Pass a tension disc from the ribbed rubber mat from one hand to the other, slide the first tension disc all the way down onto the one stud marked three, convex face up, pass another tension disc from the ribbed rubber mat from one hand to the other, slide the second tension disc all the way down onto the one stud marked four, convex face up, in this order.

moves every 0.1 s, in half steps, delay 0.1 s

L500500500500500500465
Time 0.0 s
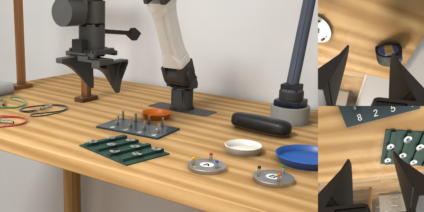C513 R468559551501600499580498440075 L585561463498600501581502441075

L490500509502500500500
L470498521504500499500
L438496535502500501500
L399494544497502507500
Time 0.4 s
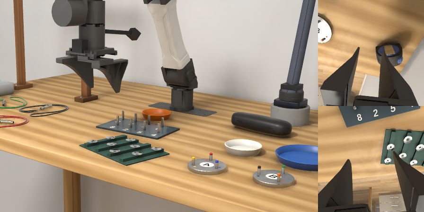C513 R468559551501600499580498440075 L584561464498600501580502440040

L374494552493504512500
L367496557489504513500
L369500557487504513500
L366502551483504516500
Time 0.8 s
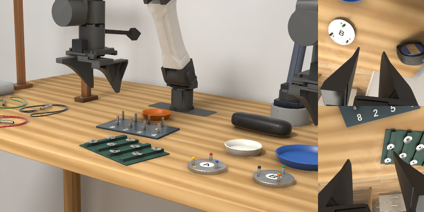C513 R468559551501600499580498440075 L568559473494600498576503435040

L363506546482506519500
L362508544480506521500
L361510546481508523500
L359512549479510525500
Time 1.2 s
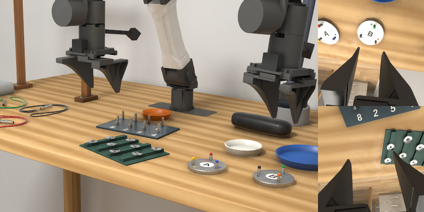C513 R468559551501600499580498440075 L551558483487599492571504430040

L356512552480510527500
L354512552478512528500
L350514553478512530500
L350518553478514530500
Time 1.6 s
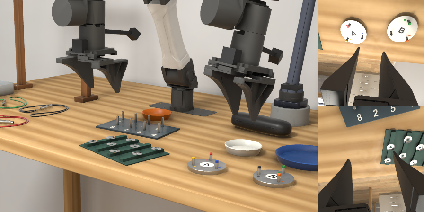C513 R468559551501600499580498440075 L533559493476596487564506423040

L352520553476516530500
L358524551476520530500
L360530551474520531500
L362536550476520530500
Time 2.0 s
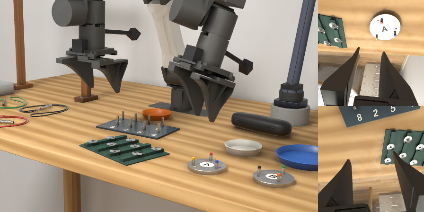C513 R468559551501600499580498440075 L515562503463591482554505416040

L369544547476518528500
L384550539479516525500
L404550528482512521500
L424542518486510518500
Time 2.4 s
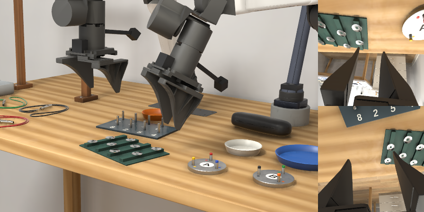C513 R468559551501600499580498440075 L501568512453586479546504411040

L440528506
L452514499
L462506496
hold
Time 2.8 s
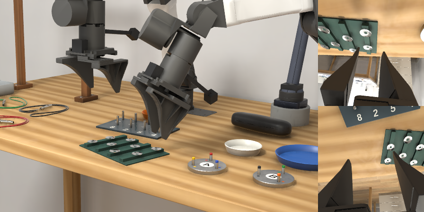C513 R468559551501600499580498440075 L495573514449583478544503410040

L473506500494502508500
hold
L480510501
hold
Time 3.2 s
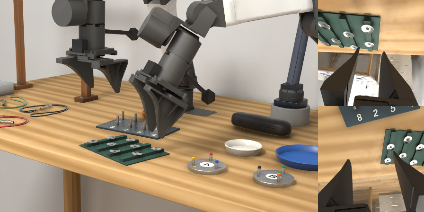C513 R468559551501600499580498440075 L494572514447582477544503410040

L487528507494504499500
L493550516492504494500
L495568524490506490500
L498580527489506486500
L501584522491506486500
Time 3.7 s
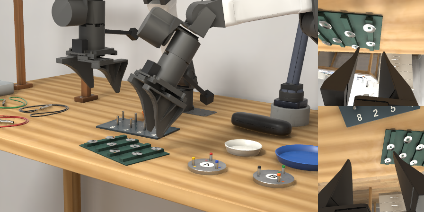C513 R468559551501600499580498440075 L493572515447581477543503410040

L505578513491504486500
L505566503
L505554497494502491500
L503550497
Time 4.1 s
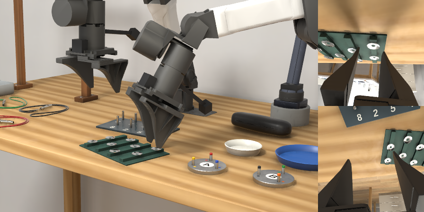C513 R468559551501600499580498440075 L493579518450583476542499409040

L503546497
hold
L503544497
hold
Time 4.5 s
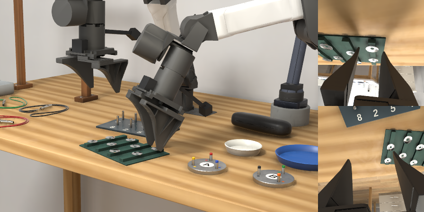C513 R468559551501600499580498440075 L493581518451584476542498409040

hold
hold
L506546499498502492500
L508550500500500490494
L508552500
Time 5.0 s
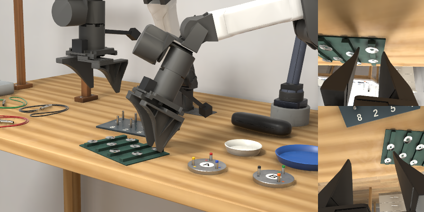C513 R468559551501600499580498440075 L493581518451584476542498409040

hold
hold
L506540501498500492494
hold
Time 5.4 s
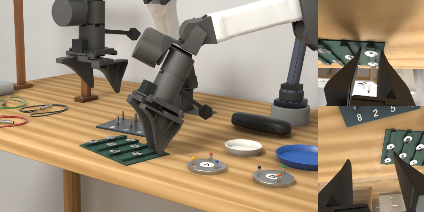C513 R468559551502600499580498440075 L494582518452584476542498409028

L508540500498500492491
hold
L508540500498500492495
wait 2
R502488500490498502465 L505496497503498497500
R503476497478494503500 L504454493509496502500
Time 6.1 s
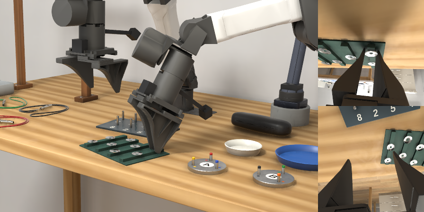C513 R468559551501600499580498440075 L494582518452584476542498409021

R507468496464490506500 L501410498521496510500
R513458493452484507500 L499370504535498517500
R511452487443482509500 L496360507546498522500
R512458481438478508500 L500362508552498523500
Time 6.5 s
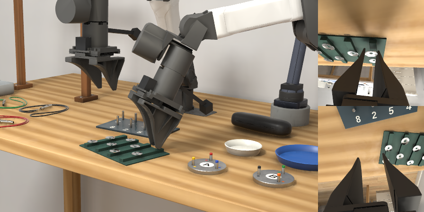C513 R469558552501600492581494442040 L493578518451585480542503409021

R511466477438476508500 L504372516556500520500
R512472473438476506500 L503388524558502519500
R511474469438476508500 L501408531557504518500
R511472467436474509500 L502424534559504517500
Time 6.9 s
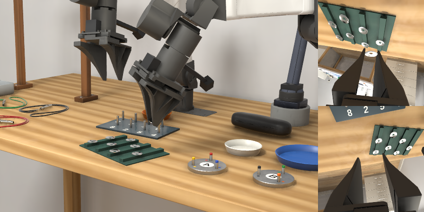C513 R472554553501595469586484451040 L492565517443582497542525413021

R511470467436474509500 L499424533560504519500
R511468469437474511500 L499416531560504521500
R512466471437474511500 L497412530558504521500
R514466470435474511500 L496408528559504523500
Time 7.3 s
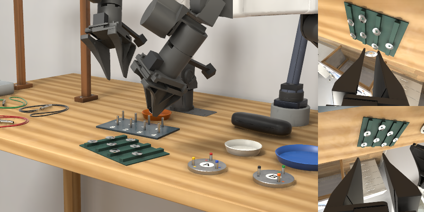C513 R475552551503585447590474464040 L492561519440578517540548421021

R514464472435474511500 L494408526557504524500
R516464472435474511500 L494410526557504524500
R516462472435474511500 L494410526557504526500
R518462471435474511500 L494408526557502526500
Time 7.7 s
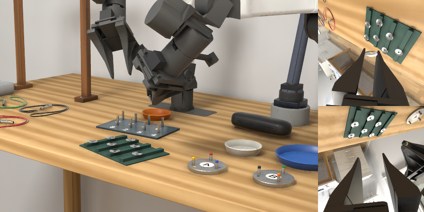C513 R477550550507570428593469479040 L492556522436568536536567435021

R520460473436476509500 L496406526557502526500
R522458472436476509500 L493402524558502528500
R523456474436476509500 L493398524556504528500
R523456474436476509500 L493398522556504530500
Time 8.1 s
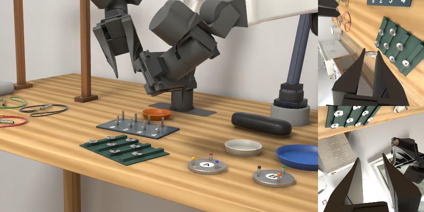C513 R480548548513550414594467495040 L492551525433554551533583455021

R523456476436476509500 L493400524556504528500
R523456474438476508500 L496402526554504529500
R525460474442476507500 L497404531549506528500
R526464471448476508500 L498404537543508527500
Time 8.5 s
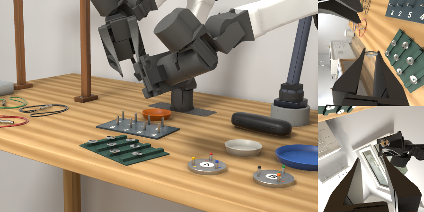C513 R484547546520528406594468511040 L490547528430536562528593477021

R522468472457480508500 L500406537534508525500
R519474475464484506500 L504408534526508523500
R516478482472488504500 L507416531517506521500
R517480486479488505500 L509426531512506518500
